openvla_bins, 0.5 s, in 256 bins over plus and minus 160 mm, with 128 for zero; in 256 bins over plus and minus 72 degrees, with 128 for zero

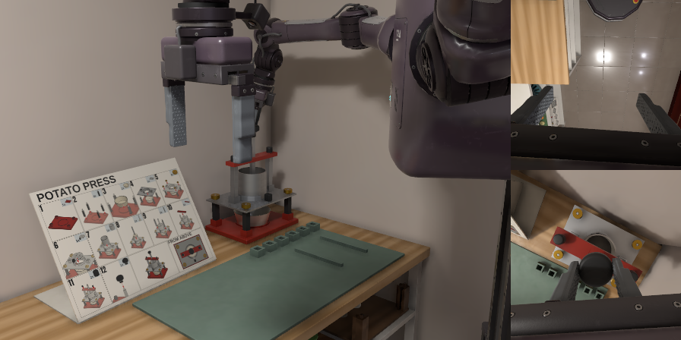R -10 -129 1606, -23 92 30, 19 -26 95, 42. L -55 -31 627, 1 97 26, 68 18 -71, 110. Base. Camera 615, -1 -97 -26

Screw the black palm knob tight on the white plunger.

127 128 128 129 216 152 86 127 128 128 128 128 128 255 128 128 128
